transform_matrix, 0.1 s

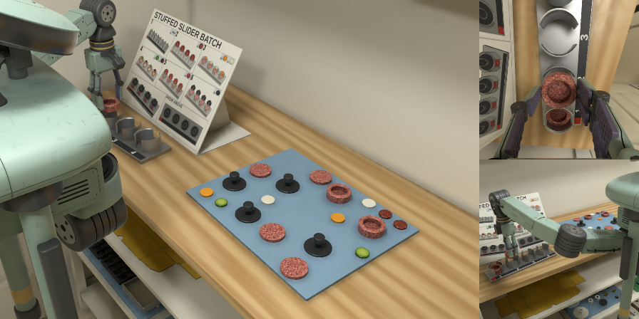R 515 473 92, 0 0 -100, -99 -10 0, 56. Base. Camera -61 -776 757, 54 64 -54, 77 -64 2
matrix: 0.104 -0.995 -0.001 0.515 -0.995 -0.104 0.000 0.473 0.000 0.001 -1.000 0.092; gripper: 0.056
base: 0.000 0.000 0.000

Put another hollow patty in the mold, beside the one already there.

matrix: 0.105 -0.995 0.001 0.515 -0.994 -0.105 0.002 0.473 -0.002 -0.001 -1.000 0.088; gripper: 0.055
